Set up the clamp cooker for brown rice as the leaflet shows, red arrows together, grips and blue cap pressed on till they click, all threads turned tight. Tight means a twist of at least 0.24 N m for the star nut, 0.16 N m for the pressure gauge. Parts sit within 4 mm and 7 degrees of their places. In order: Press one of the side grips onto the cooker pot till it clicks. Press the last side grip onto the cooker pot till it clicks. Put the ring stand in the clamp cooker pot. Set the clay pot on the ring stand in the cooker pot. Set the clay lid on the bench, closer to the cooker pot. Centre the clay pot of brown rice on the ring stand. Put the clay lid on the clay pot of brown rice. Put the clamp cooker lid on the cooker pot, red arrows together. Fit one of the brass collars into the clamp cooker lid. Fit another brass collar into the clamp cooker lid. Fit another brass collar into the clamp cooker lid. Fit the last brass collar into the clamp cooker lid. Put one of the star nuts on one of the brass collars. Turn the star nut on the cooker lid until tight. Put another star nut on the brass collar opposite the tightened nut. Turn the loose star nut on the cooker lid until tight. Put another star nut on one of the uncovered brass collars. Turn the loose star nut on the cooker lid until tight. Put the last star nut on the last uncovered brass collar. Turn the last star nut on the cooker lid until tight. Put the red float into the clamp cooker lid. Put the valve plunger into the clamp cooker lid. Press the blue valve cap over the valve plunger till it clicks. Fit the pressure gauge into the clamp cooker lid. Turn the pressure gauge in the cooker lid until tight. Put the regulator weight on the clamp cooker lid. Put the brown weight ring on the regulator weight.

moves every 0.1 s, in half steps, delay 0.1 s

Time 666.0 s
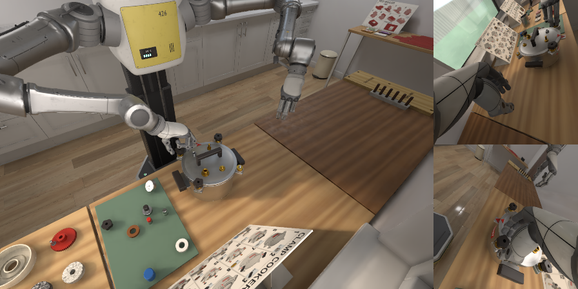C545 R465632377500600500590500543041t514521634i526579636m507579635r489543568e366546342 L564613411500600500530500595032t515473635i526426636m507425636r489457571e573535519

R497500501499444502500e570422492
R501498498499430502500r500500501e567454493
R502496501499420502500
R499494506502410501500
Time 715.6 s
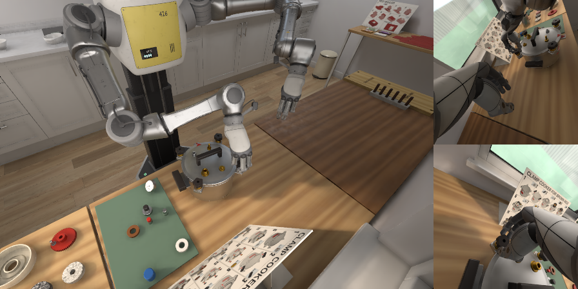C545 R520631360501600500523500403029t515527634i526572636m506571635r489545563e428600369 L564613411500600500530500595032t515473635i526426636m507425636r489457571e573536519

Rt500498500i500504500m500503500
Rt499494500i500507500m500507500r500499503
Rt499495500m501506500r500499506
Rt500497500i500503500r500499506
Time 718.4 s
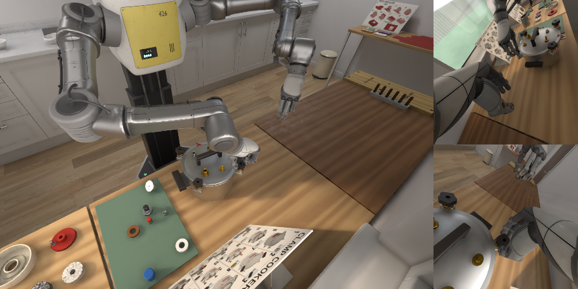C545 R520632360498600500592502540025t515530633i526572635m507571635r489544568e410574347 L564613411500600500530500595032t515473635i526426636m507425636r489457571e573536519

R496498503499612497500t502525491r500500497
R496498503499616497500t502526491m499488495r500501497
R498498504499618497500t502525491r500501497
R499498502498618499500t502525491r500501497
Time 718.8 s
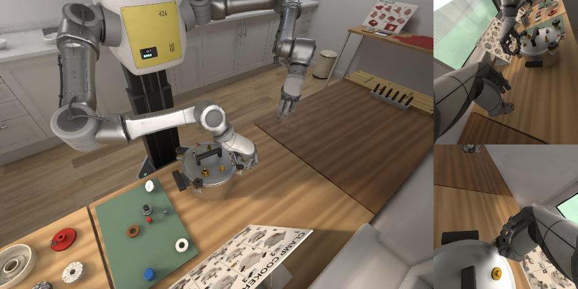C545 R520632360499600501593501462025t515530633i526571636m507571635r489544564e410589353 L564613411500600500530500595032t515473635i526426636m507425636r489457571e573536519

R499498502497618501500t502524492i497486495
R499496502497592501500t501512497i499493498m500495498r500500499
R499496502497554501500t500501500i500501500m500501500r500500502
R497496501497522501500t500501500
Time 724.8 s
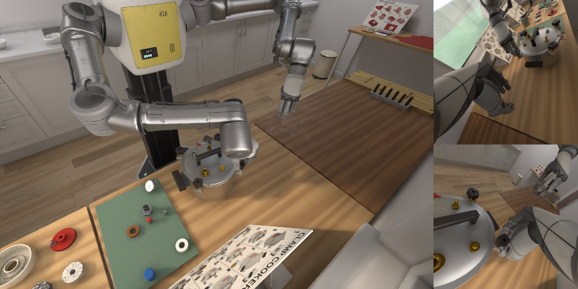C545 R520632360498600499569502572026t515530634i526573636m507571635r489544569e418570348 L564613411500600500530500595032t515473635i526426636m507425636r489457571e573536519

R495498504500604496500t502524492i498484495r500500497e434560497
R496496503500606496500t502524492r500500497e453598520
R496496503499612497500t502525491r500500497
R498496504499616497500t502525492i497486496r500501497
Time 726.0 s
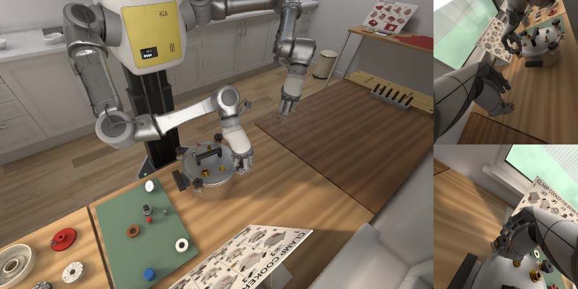C545 R520632360500600500542500409029t515527634i527573636m507572635r489545563e423598364 L564613411500600500530500595032t515473635i526426636m507425636r489457571e573536519

Rt500500499i500502500m500502500
Rt499496500i500505500m500505500r500499501
Rt499494500i500505500m500506500r500499504
Rt499496500r500499505
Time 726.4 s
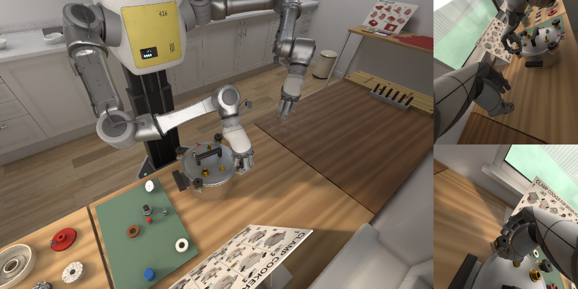C545 R520632360500600500542500409034t514525634i526576636m507575635r489545564e424598364 L564614411500600500530500595032t515473635i526426636m507425636r489457571e573536519

Rr500499505
R497498501501472498500r500499504
R498498499501430498500t500501500r500500503
R496498498500400500500e430462445
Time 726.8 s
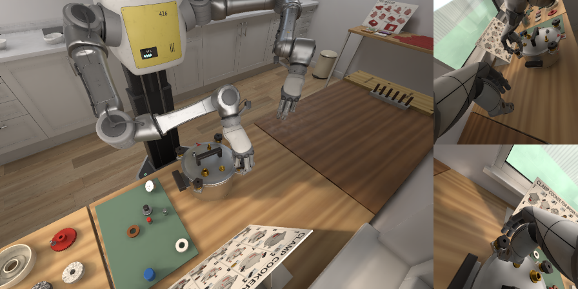C545 R521632361500600500553500415040t514522634i526579636m507578635r489543570e419596361 L564614412500600500530500595032t515473635i526426636m507425636r489457571e573536519

R494498499500390500500
R496496500501388498500
R497496501504388497500t500499500i499499499
R497496501504392497500t500503500i499495499m500497500
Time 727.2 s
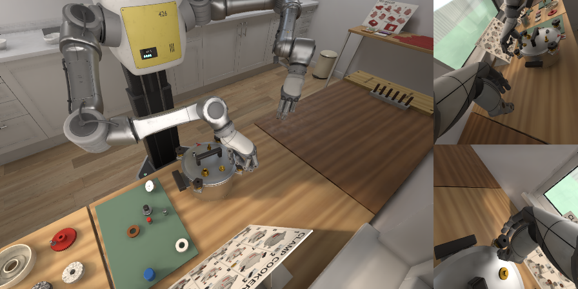C545 R520632360498600499595501468039t514523634i526579636m507579635r489544571e409588352 L564613411500600500530500595032t515473635i526426636m507425636r489457571e573536519

R496496498504396497500t501506500i500493500m500493500
R498494499504416497500t501510500i500491500m500490500
R500492500504454497500t500502500i500501500m500499500
R497496501503504499500t500509498i499497499m500497499r500500498
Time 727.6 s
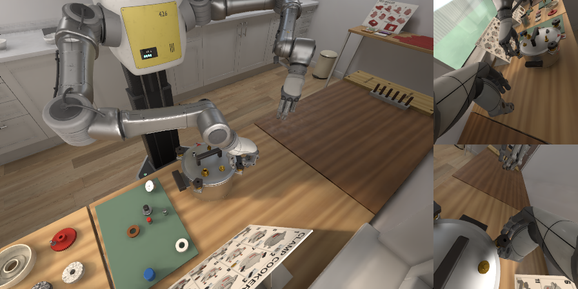C545 R521632360500600499591501541028t515527634i526572636m507571635r489544571e411573347 L564614411500600500530500595032t515473635i526426636m507425636r489457571e573536519

R496498500500554500500t502520494i499492497m499494496r500500497e481534506
R495498502500588500500t502527491i499488496m499489495r500500497
R496496503501608498500t502524492r500500497
R498496504499616497500t502525492i498486496m500488496r500500497
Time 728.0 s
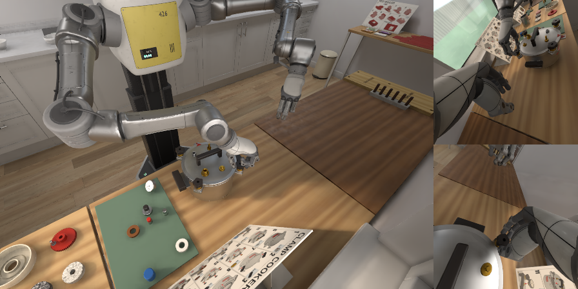C545 R520632360499600500600501501025t515530633i526573635m506571634r489544568e407583349 L564613411500600500530500595032t515473635i526426636m507425636r489457571e573536519

R500496504498618499500t502524492m500489497r500500497
R502496505498618499500t502525492m500490497r500500497
R503496504498618499500t502526492r500501497
R501496503497608501500t501519495i498491498m500494498r500500498
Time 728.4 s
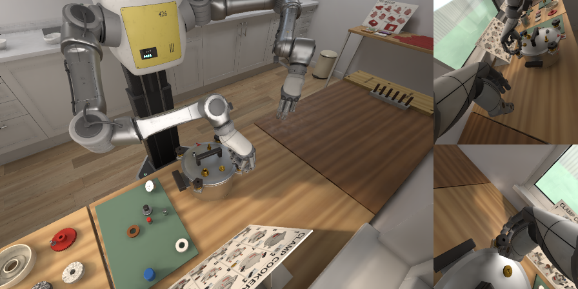C545 R520632360500600501568501426025t515530634i526572635m506569634r489544564e418596360 L564613411500600500530500595032t515473635i526426636m507425636r489457571e573536519

R501496503497572501500t500506499i500498500m500498500r500500501e567514545
R501496503497536501500t500501500i500501500m500501500
Rt500500499i500501500m500501500r500500502
Ri500502499
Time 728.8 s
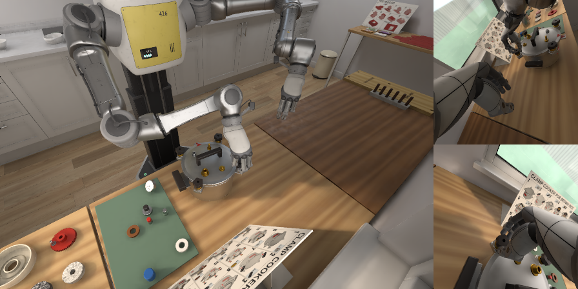C545 R520632360501600501529500404028t515527634i526572635m506570635r489544565e426598366 L564614411500600500530500595032t515473635i526426636m507425636r489457571e573536519

Rt500500499i500502500m500501500
Rt500499500i500504500m500504500
Rt499496500i500505501m500507500r500500502
Rt499496500m501507500r500499504
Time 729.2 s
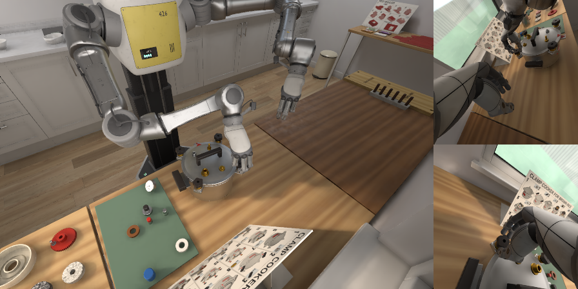C545 R521632360500600500529500404031t515526634i526575635m506572635r489544565e427598366 L564614411500600500530500595032t515473635i526426636m507425636r489457571e573536519

R497498501500492500500r500499505
R497498501500454500500t500499500
R496498500500418500500
R495498497500398500500e425464442
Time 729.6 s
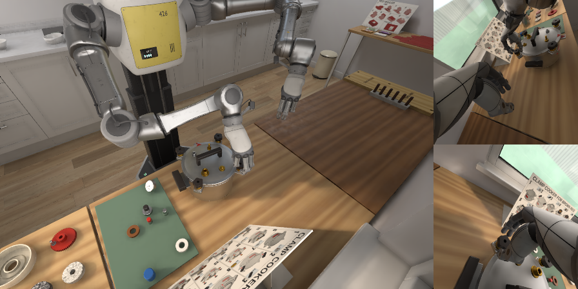C545 R521632361500600500548500412040t514522634i526578635m507579635r489543570e420596361 L564614412500600500530500595032t515473635i526426636m507425636r489457571e573536519

R494498499501394498500
R496496500502394496500r500500501
R497498501504394497500
R497496501503394499500
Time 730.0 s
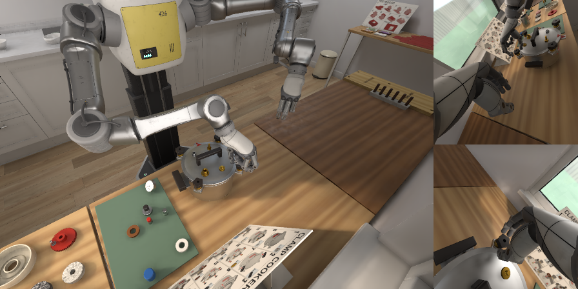C545 R520632361499600499595501469040t514522634i526578635m507579635r489543571e408586351 L564613411500600500530500595032t515473635i526426636m507425636r489457571e573536519

R496494498503396499500
R497496496504398497500
R497496496504398497500
R497494501503398499500
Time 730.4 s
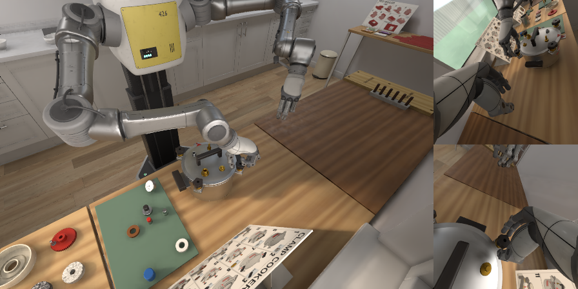C545 R520632360499600499591501541040t514522634i526578635m507579635r489543571e412572347 L564614411500600500530500595032t515473635i526426636m507425636r489457571e573536519

R498492504503396499500i500498500m500499500
R498496504503394499500t501504500i500495500m500496500
R497496505503400499500t501507501i500492500m500492501
R497496505502434501500t502510501i500495500m500490501
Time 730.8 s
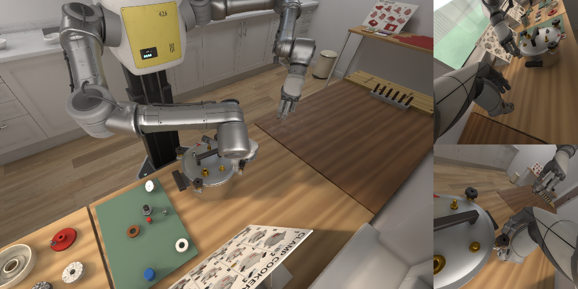C545 R521632360501600500539500592036t514524634i526575635m507577635r489543571e431570355 L564614411500600500530500595032t515473635i526426636m507425636r489457571e573536519

R495498504501480503500t501505500m500496500
R495498502499542502500t500498500i499501500m500499500
R494500499499588502500t501511497i499494499m499495498r500501499e413510456
R492500498500608500500t502523493i498489497m499490496r500500497
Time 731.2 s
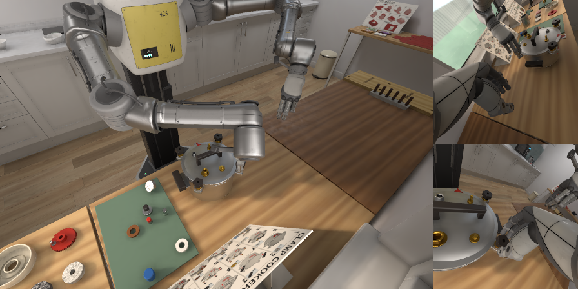C545 R521632360500600500541500591030t515526635i526573636m507572636r489543571e426570352 L564614411500600500530500595032t515473635i526426636m507425636r489457571e573536519

R494498499500610500500t503530490i498484495m499486494
R496498503501606498500t502527491m500486494r500500497e425516478
R496498503501604498500t502526491i498483495m500485494r500500497
R496498503500606496500t502527491r500500497e460560508
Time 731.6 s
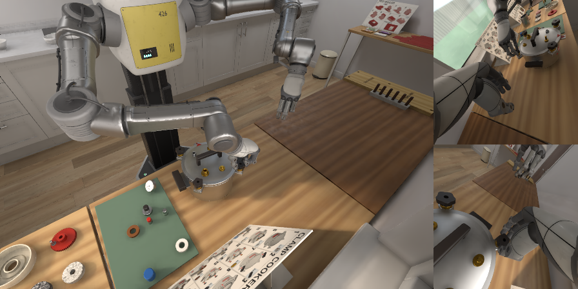C545 R520632360498600500593502538025t515530634i526572635m507570635r489543568e410573347 L564613412500600500530500595032t515473635i526426636m507425636r489457571e573536519

R496496503499610497500t502527491i497485496m499486495r500500497
R498496504499616497500t502528491r500501497
R498498504499618497500t502526491m499487495r500501497
R498498504498618499500t502526492i498486496m500488495r500501497
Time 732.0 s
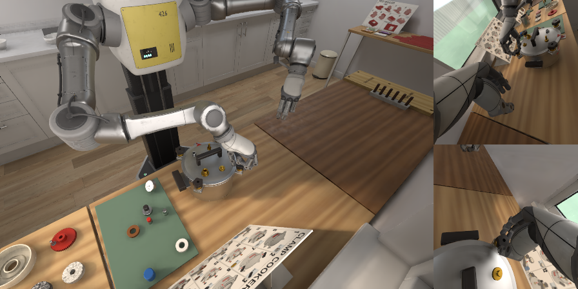C545 R520632360499600501592501460025t515529634i526571636m506570635r489544564e411588353 L564613411500600500530500595032t515473635i526426636m507425636r489457571e573536519

R499498502497618501500t502524492i498487496m500489495
R499496502497596501500t501513497i499493498m500494498
R499496502497558501500t500501500i499500500m499500500r500500502e552512534
R499496502497524501500t500500499i500501500m500501500
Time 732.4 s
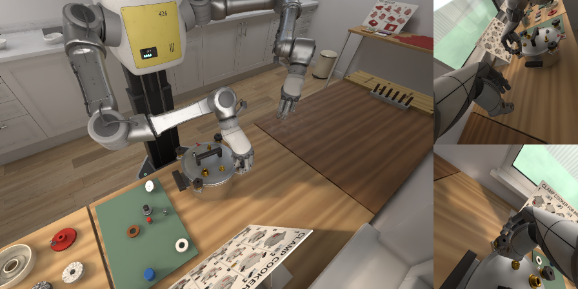C545 R520632360501600501542501409026t515529634i526571636m507570635r489545562e423596363 L564614411500600500530500595032t515473635i526426636m507425636r489457571e573536519

R497498501497508501500t500500499i500501500m500501500
R497498501i500501500m500501500
Rt500500501i500502500m500501500
Rt499496500i500505500m500505500
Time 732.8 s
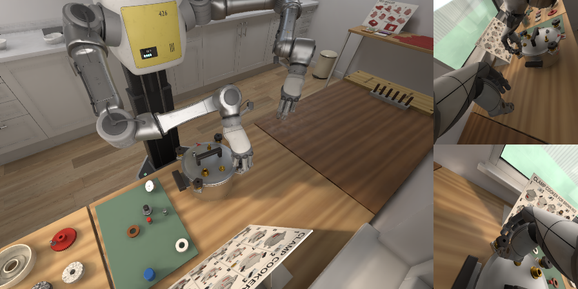C545 R520632360500600500536500407029t515527634i526573636m506572636r489545564e425596363 L564613411500600500530500595032t515473635i526426636m507425636r489457571e573536519

Rt499494500i500506500m500507500r500499503
Rt499496500r500499505
Rt500499500r500499506
R497498501500476500500
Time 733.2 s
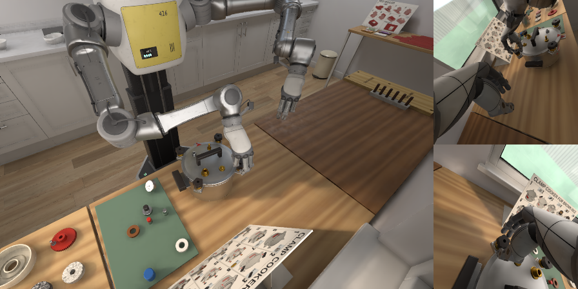C545 R521632360500600500536500407041t514522634i526579636m506578636r489543568e425596363 L564614411500600500530500595032t515473635i526426636m507425636r489457571e573536519

R497498501500434500500r500500503
R496498498501402498500e427466445
R494498499501388498500
R494496499501386498500
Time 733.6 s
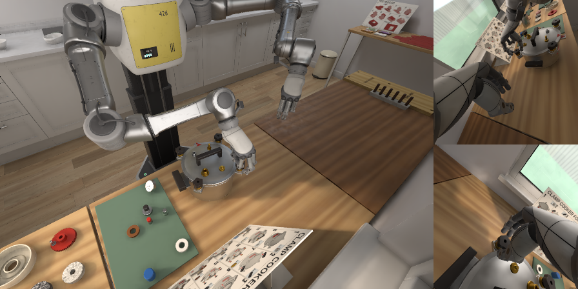C545 R521632361499600500570500428040t514522634i526579636m506579636r489543571e416592357 L564614411500600500530500595032t515473635i526426636m507425636r489457571e573536519

R496494500503386499500
R498494499504392497500t501504500i500495500m500496500
R498494499504398497500t501507500i500493500m500492500
R498496499504412497500t502510500m500494499
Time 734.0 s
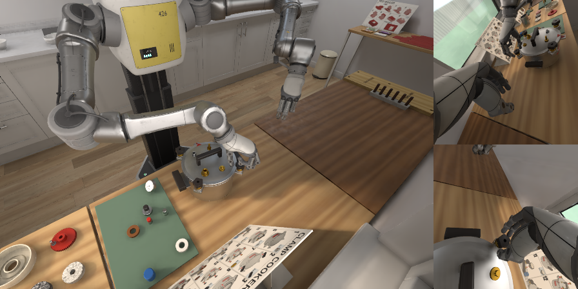C545 R520632361498600499600502500039t514523634i526578636m506578636r489543571e408579348 L564613411500600500530500595032t515473635i526426636m507425636r489457571e573536519

R498494499504450497500t501504500i499493499m500494499
R497494501504494497500t500501499i499497499m500498499
R496498500500546500500t501513496i499493498m500494498r500500498e484530505
R496498500500584500500t502524493i499490497m500490496r500500497
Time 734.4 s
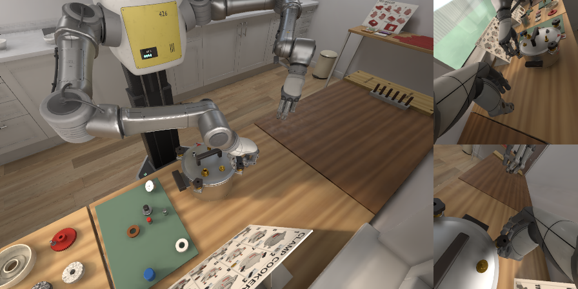C545 R521632360500600500594500534028t515527634i526572635m506571635r489543571e409573346 L564614411500600500530500595032t515473635i526426636m507425636r489457571e573536519

R497498501500604500500t502521494m500491497r500500497
R497498501499612497500t502522493i498488496m500490496r500500497
R499498502498618499500t502524492i497487496m500488495r500500497
R499498502498618499500t502526491i497486496r500500497
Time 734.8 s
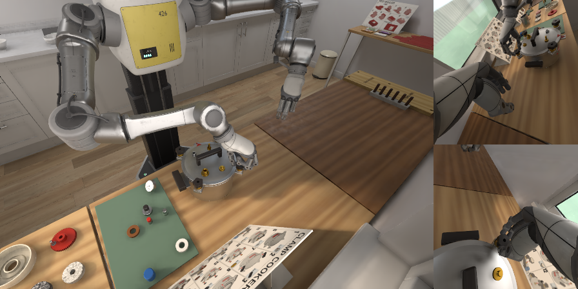C545 R520632360500600501592500461025t515530634i527571635m507571635r489543567e410588353 L564613411500600500530500595032t515473635i526426636m507425636r489457571e573536519

R499496502497618501500t502526491r500500497
R499496502497612501500t502521493i498489497m499491496e593534563
R497496501497582501500t500508498i499496499m500496499r500500501
R497496501497542501500t500501500i500501500m500501500
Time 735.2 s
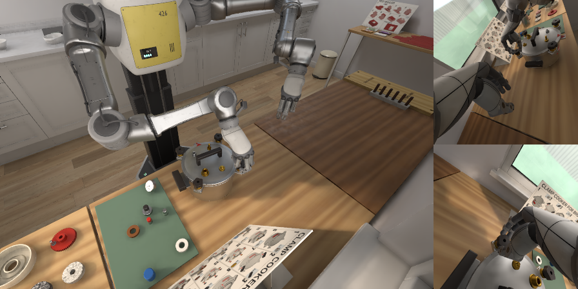C545 R520632360501600501536501407025t515529634i526571635m507571634r489543564e425596364 L564614411500600500530500595032t515473635i526426636m507425636r489457571e573536519

R497496501499516502500t500499500
Ri500501500m500501500
Ri500501500
Rt500499500i500503500m500503500
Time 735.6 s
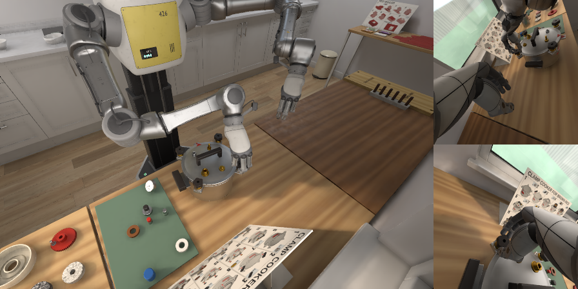C545 R520632360501600501525500403030t515526634i526573635m507572635r489543566e427597365 L564613411500600500530500595032t515473635i526426636m507425636r489457571e573536519

Rt499496500i500506500m500505500r500500502
Rt499495500m500505500r500500503
Rt499497500m500504500r500500504
R496498500500496500500r500500503
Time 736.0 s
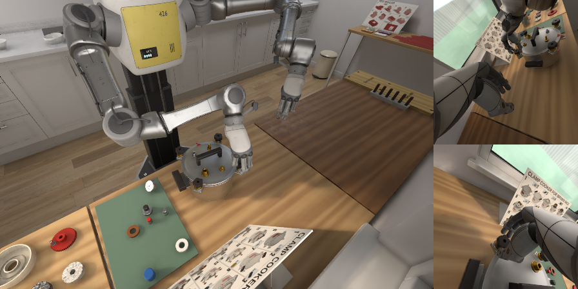C545 R521632360500600500525500403039t514523634i526578635m507577635r489543568e428596365 L564614411500600500530500595032t515473635i526426636m507425636r489457571e573536519

R497498501500462500500r500500502
R498498499500422500500e439474452
R495498497500398500500r500500501
R494498499501392498500
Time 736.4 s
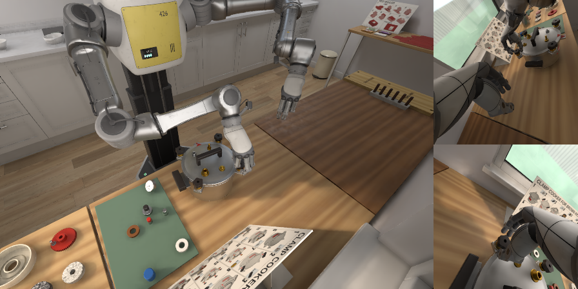C545 R521632360499600500558500418040t514522634i526579635m507579635r489543571e418592358 L564613411500600500530500595032t515473635i526426636m507425636r489457571e573536519

R496498500502392496500e436450450
R497496501502392496500
R497494501504392497500
R496496498504394497500
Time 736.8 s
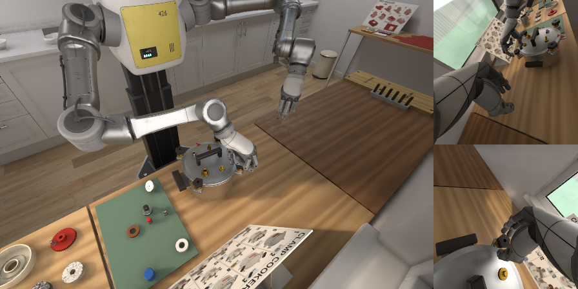C545 R520633361499600499598501482040t514522634i526579635m507579635r489543571e408580349 L564613411500600500530500595032t515473635i526426636m507425636r489457571e573536519

R497494496504398497500
R497494496503400499500
R498494499503400499500
R499494502503396499500t500501500i499499500
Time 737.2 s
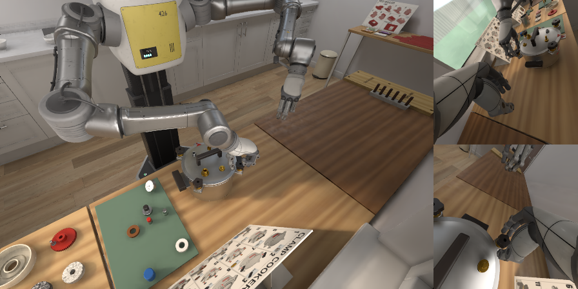C545 R520633360499600499585501552040t514522634i526579635m507579635r489543571e415568347 L564613411500600500530500595032t515473635i526426636m507425636r489457571e573536519

R500494504503392499500t501504500i499495500m500497500
R500494504503392499500t501507500i500492500m500493500
R497496505503422499500t502510500i500495500m500490500
R495496504502464501500t501504500m500496500
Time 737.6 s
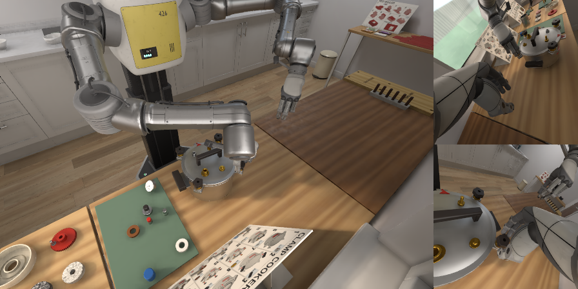C545 R521632360501600500528500596031t515527634i526573636m507574635r489543571e434568356 L564614411500600500530500595032t515473635i526426636m507425636r489457571e573536519

Rt500499500i500501500m500496500
Rt501509498i499494499m500497499r500500499
Rt502522494i499488497m499491497r500500497
R497498501t504534488i498483495m499486494
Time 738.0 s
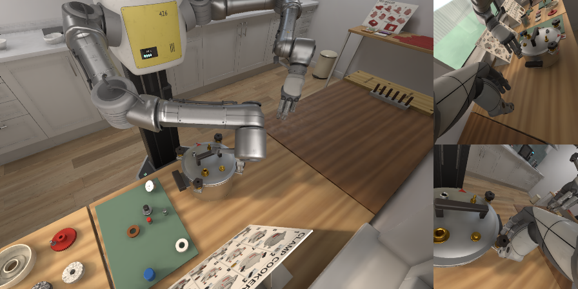C545 R521632360501600501520499598027t515528634i525572636m507571635r489543571e436568357 L564613411500600500530500595032t515473635i526426636m507425636r489457571e573536519

Rt504534487i498483494m499485493r500500497
Rt504534487i497482494m500484493r500500497
R496498503500532500500t503533487r500500497
R497498501499576502500t503533487r500500497e420508460
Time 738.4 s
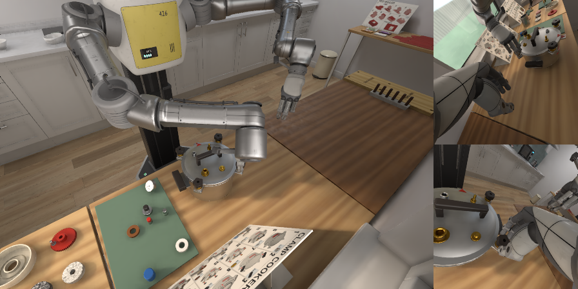C545 R521632360500600500522500598025t515529634i526571635m507570635r489543567e433568355 L564614411500600500530500595032t515473635i526426636m507425636r489457571e573536519

R494498499498602499500t503534487r500501497
R494498499499608497500t503534487r500501497
R495498502502584496500t503534487r500501497
R496498503504544497500t504534487
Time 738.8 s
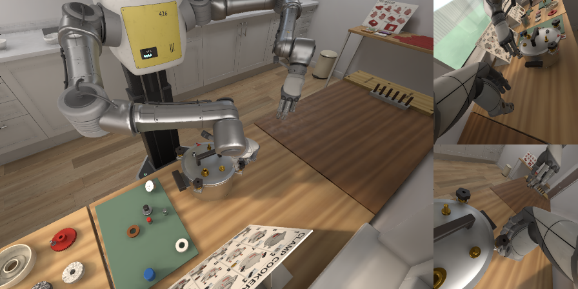C545 R521632360499600499578501562025t515529634i526571635m507570635r489544563e415568347 L564613411500600500530500595032t515473635i526426636m507425636r489457571e573536519

Rt504534487r500501498
Rt504534487i497484495
Rt504534487r500502499
Rt502518495i498492498m499492497r500501500
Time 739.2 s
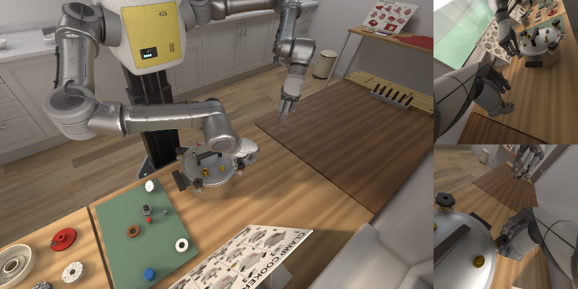C545 R520632360500600501585500553025t515529634i527570635m507571635r489546561e413569346 L564613411500600500530500595032t515473635i526426636m507425636r489457571e573536519

Rt500501500i499500500m500499500r500499501
Rt500499500i500501500m500501500
R497498501
Rt500500499i500501500m500501500
Rm500501500
Rt499496500i500505500m500505500
Rt499494500i499508500m500507500r500499505
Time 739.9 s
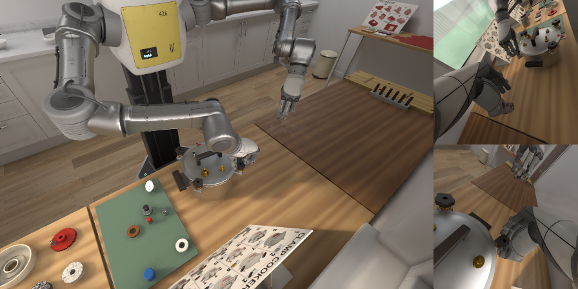C545 R521632360500600501585500553031t515526634i526573636m507573635r489545561e413569346 L564614411500600500530500595032t515473635i526426636m507425636r489457571e573536519

Rt499495500i499506500r500499506
Rt500498500r500499506
Rt500501500r500500505
Rr500500504
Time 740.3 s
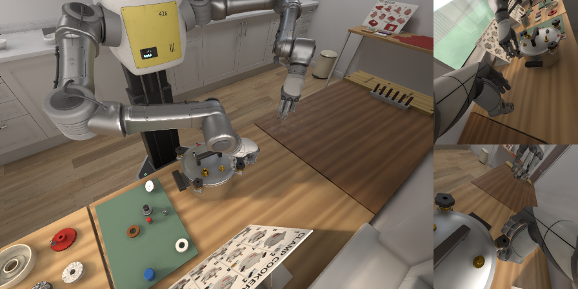C545 R521632360500600501585500553041t514521634i526579636m507579635r489544569e413569346 L564613411500600500530500595032t515473635i526426636m507425636r489457571e573536519

hold
hold
R496498500498460499500t501503500i500496500m500496500
R497498501498426499500t501507500i500492500m500493500
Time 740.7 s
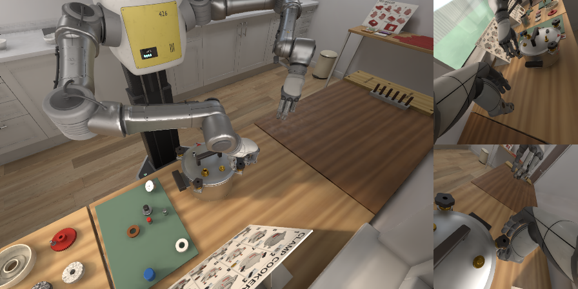C545 R520632360500600500580500561039t514523634i526578636m507579635r489544571e415569347 L564613411500600500530500595032t515473635i526426636m507425636r489457571e573536519

R500496504501440498500t502510500i500494500m500490500
R500496504502476501500t501504500i500494500m500495500
Rt500499500i500495500m500495500
Rt501512497i499493498m499496498r500500499
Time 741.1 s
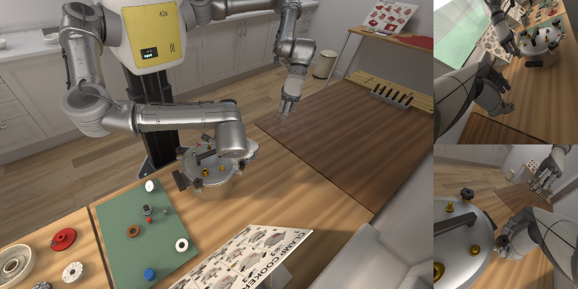C545 R521632360500600500561500579029t515526635i526572636m507571636r489544571e422569350 L564614411500600500530500595032t515473635i526426636m507425636r489457571e573536519

Rt503526492i498488496m499490495r500500497
R496498500t504535487i498484494m499486493
Rt504534488r500500497
R497496501500516500500t503534487i498483494m500485494r500500497
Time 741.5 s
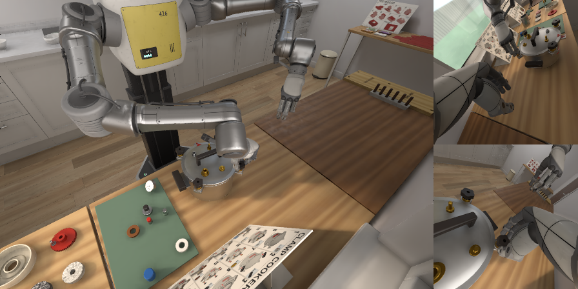C545 R521632360500600500561500579025t515529634i526570635m506570635r489544568e422569350 L564614411500600500530500595032t515473635i526426636m507425636r489457571e573536519

R497496501500546500500t503533487r500500497e467492485
R495496502500552500500t503534487r500500497
R495496502501530498500t503534488r500501497
R495496504501510498500t503533487r500501497
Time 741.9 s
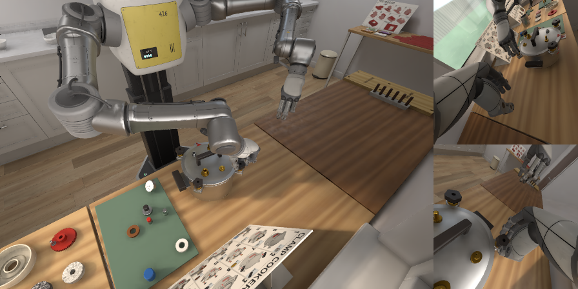C545 R521632360500600500579500561025t515529634i528570635m508570635r489544564e416567347 L564614411500600500530500595032t515473635i526426636m507425636r489457571e573536519

Rt504533487r500501497
Rt504533487
R495496504500516500500t504534487r500501498
R495498504500540500500t504534487
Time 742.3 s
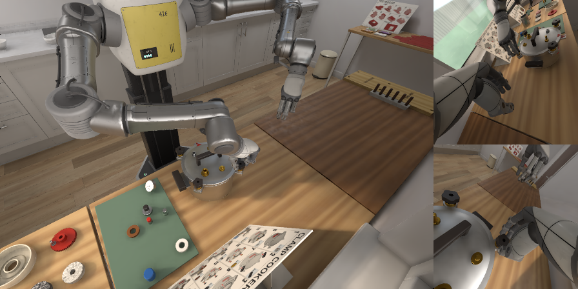C545 R521632360500600500582500558024t515529634i528570635m508570635r489545561e415567347 L564614411500600500530500595032t515473635i526426636m507425636r489457571e573536519

R495496504500544500500t504533487r500502499
Rt504533487
R498498499499508497500t504533487i496485495
Rt504533487m498483493
